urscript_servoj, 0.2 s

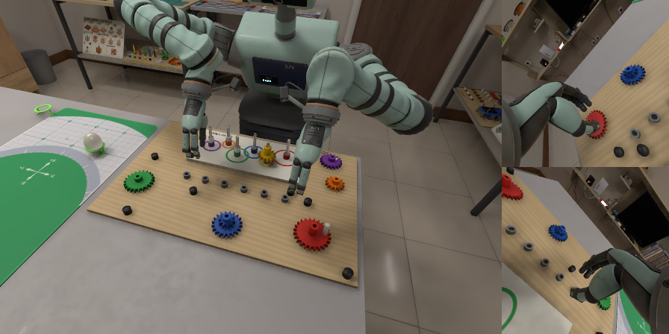R joints 142 62 -101 106 -123 77 -124, 640 -95 93, 0 1 -100, 100 3 0, 30, tips 13 18 105, 20 61 105, 6 60 105. L joints 103 53 -41 91 96 -119 90, 698 147 120, -1 1 -100, -100 0 1, 29, tips 13 -19 104, 20 -60 105, 5 -60 105. Torso joints 37. Base. Camera 1075 150 482, -71 -19 -67, -29 96 3
servoj([2.4707, 1.0875, -1.7636, 1.8525, -2.1470, 1.3416, -2.1672]) # right
rq_move(161) # right
set_thumb([0.013, 0.018, 0.105]) # right
set_index([0.020, 0.061, 0.105]) # right
set_middle([0.006, 0.060, 0.105]) # right
servoj([1.7925, 0.9165, -0.7130, 1.5846, 1.6754, -2.0711, 1.5636]) # left
rq_move(165) # left
set_thumb([0.013, -0.019, 0.104]) # left
set_index([0.020, -0.060, 0.105]) # left
set_middle([0.005, -0.060, 0.105]) # left
set_torso([0.037])
set_base([0.000, 0.000, 0.0000])

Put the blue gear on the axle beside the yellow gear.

servoj([2.4251, 1.1674, -1.7840, 1.8021, -2.1431, 1.2798, -2.2554]) # right
servoj([1.8360, 0.7652, -0.7485, 1.4362, 1.5537, -2.0197, 1.5314]) # left
set_index([0.019, -0.060, 0.106]) # left
set_middle([0.005, -0.060, 0.106]) # left
set_base([0.000, 0.000, -0.0003])
